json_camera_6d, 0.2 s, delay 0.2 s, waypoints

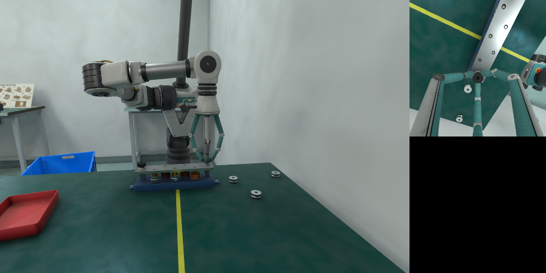R 6 72 725, 0 97 24, -3 -24 97, 21, tips 0 -16 198, 14 7 199, -16 9 199. Base. Camera 329, 0 -97 -24
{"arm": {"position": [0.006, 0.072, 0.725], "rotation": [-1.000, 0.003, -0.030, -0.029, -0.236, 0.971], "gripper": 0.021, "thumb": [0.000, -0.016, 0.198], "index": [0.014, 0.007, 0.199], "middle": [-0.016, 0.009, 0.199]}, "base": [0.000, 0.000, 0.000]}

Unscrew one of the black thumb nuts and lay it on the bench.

{"arm": {"position": [0.008, 0.071, 0.725], "rotation": [-0.421, 0.213, -0.882, -0.907, -0.101, 0.409], "gripper": 0.006, "thumb": [0.000, -0.001, 0.194], "index": [-0.007, -0.003, 0.191], "middle": [0.004, -0.002, 0.191]}, "base": [0.000, 0.000, 0.000]}
